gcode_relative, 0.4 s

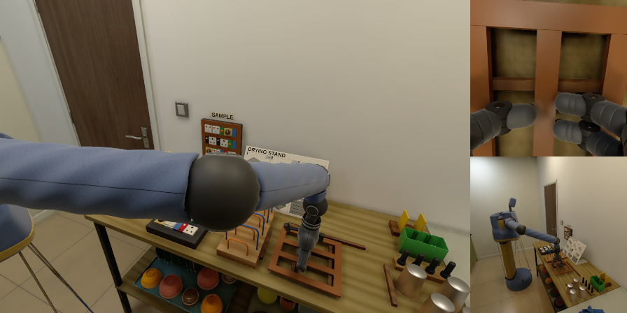R 775 -752 22, 1 0 -100, 96 28 1, 17, tips 0 -24 158, 15 15 159, -15 15 160. Base. Camera 167 -915 738, 69 57 -45, 65 -76 2

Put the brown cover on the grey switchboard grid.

G91 G1 X0.2 Y0.6 Z2.5 A0.0 B0.0 C0.0 S1.3
M100 (thumb) 0.0 4.2 -1.1
M100 (index) 0.0 -4.1 -0.6
M100 (middle) 0.0 -4.4 -1.3
